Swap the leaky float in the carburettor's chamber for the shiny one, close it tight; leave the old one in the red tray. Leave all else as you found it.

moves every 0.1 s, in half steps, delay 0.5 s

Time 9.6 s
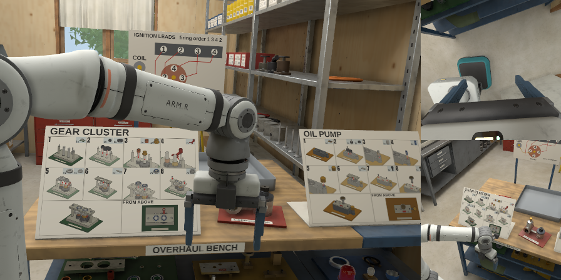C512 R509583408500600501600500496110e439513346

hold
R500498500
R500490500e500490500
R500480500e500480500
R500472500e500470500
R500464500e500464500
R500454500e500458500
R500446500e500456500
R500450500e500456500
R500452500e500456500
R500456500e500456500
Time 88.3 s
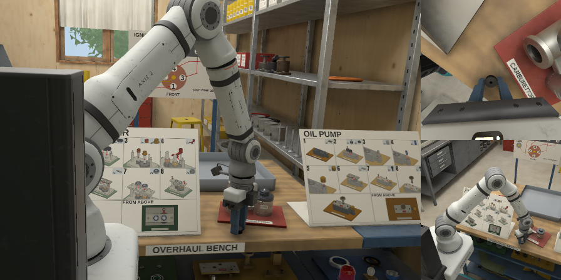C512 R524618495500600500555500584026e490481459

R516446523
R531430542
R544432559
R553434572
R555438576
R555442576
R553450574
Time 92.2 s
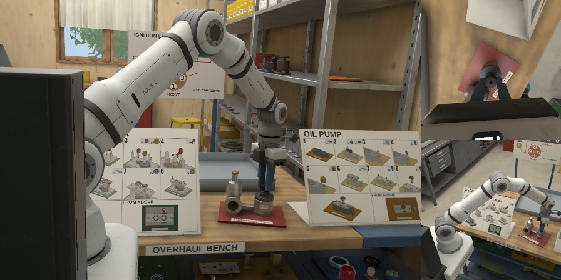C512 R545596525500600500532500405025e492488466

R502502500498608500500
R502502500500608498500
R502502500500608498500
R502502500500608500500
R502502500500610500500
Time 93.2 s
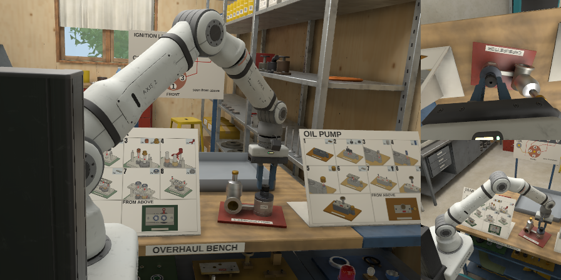C512 R545596525500600500400500504025e492488466

R500498500500492500500
R502498500500452500500
R500498500500410502500
R498500500500388502500
R500500500500384500500
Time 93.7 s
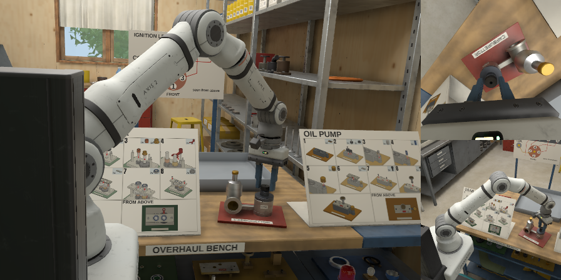C512 R545597525500600500414500551033e492489466

R500500498500384500500
R500500500500384500500
R500500500500384502500
R500500500500384502500
R500500498502384502500
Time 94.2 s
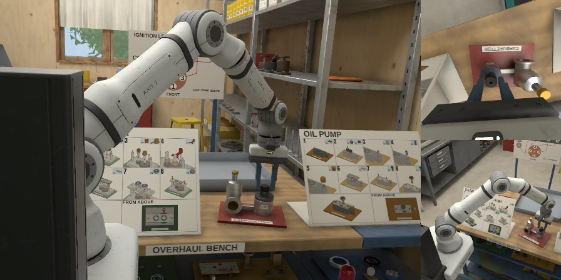C512 R545597525500600500402500480033e492489467

R500500498502382502500
R500498500500382500500
R500500500500384500500
R500500500500384500500
R500500500500384502500
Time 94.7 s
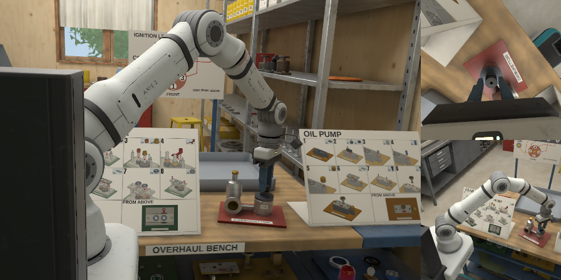C512 R545597525500600500468500405033e492489466

R500498500500384502500
R500500500500384500500
R500500500500384500500
R500500500500382500500
R500500500500382502500
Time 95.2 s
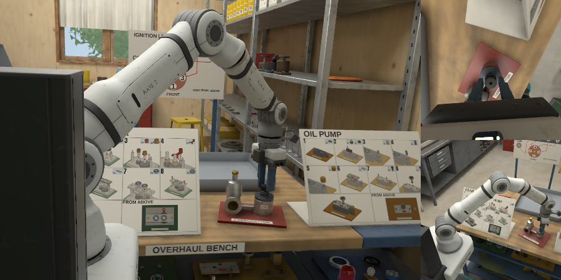C512 R545597525500600500566500425033e492489466

R500500498500384502500
R500500498502384500500
R500498500502384500500
R500498500500384500500
R500500500500384500500
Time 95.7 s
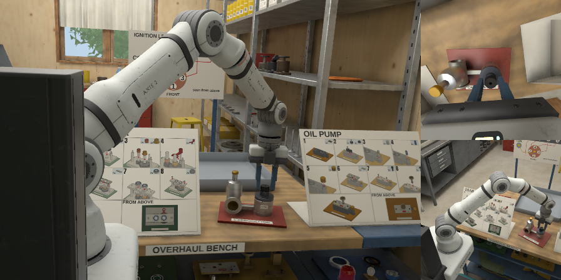C512 R545597525500600500598500520033e492489467

R498500500500384502500
R500500500500384502500
R500500500500382500500
R500500500502390500500
R500498500502430500500
